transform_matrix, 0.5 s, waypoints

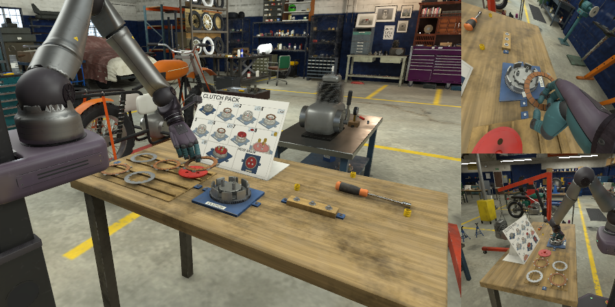R 461 -60 99, 24 -3 -97, -41 -91 -8, 6, tips 18 32 106, 18 61 108, 7 45 63, -10 42 56, -22 42 51. Base. Camera -245 -780 489, 73 59 -34, 63 -78 0
matrix: 0.878 -0.415 0.239 0.461 -0.420 -0.907 -0.029 -0.060 0.229 -0.075 -0.971 0.099; gripper: 0.006; thumb: 0.018 0.032 0.106; index: 0.018 0.061 0.108; middle: 0.007 0.045 0.063; ring: -0.010 0.042 0.056; little: -0.022 0.042 0.051
base: 0.000 0.000 0.000

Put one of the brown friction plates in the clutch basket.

matrix: 0.757 -0.637 0.147 0.513 -0.641 -0.767 -0.022 -0.148 0.127 -0.077 -0.989 0.070; gripper: 0.000; thumb: 0.018 0.038 0.103; index: 0.019 0.055 0.105; ring: -0.011 0.043 0.056
